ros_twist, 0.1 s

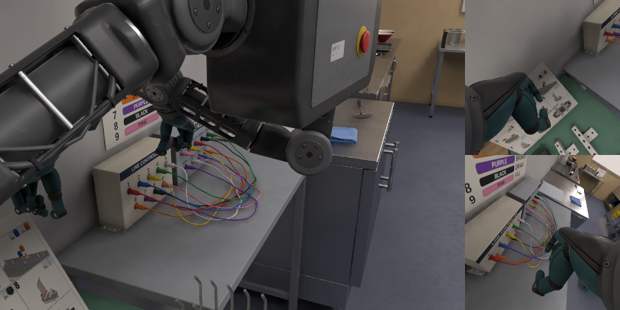R 392 -134 240, 13 19 -97, 9 -98 -18, 28, tips 16 17 107, 16 77 107, 7 44 74, -10 40 66. L 334 258 266, -21 0 -98, -98 1 21, 8, tips 17 -30 107, 18 -64 108, 6 -44 74, -10 -40 66. Base. Camera -306 647 672, 50 -77 -39, -84 -55 0

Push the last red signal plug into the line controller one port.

finished: true
